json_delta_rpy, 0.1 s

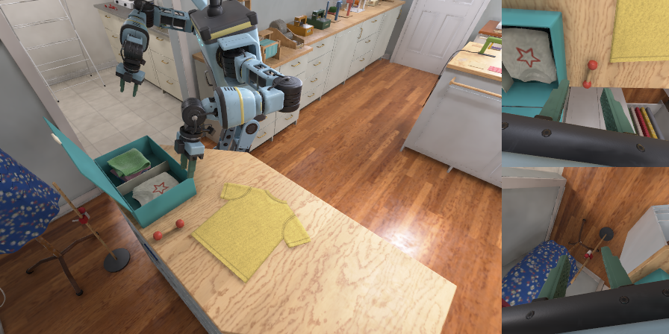R 491 11 236, 39 -15 -91, -85 31 -42, 45. L 301 620 219, 27 14 -95, -28 96 6, 45. Base. Camera 291 1251 818, -23 -67 -70, -95 32 0

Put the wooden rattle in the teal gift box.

{"left": {"position": {"x": 2.1, "y": 2.1, "z": -1.5}, "rotation": {"roll": -0.2, "pitch": 0.3, "yaw": 0.0}}}
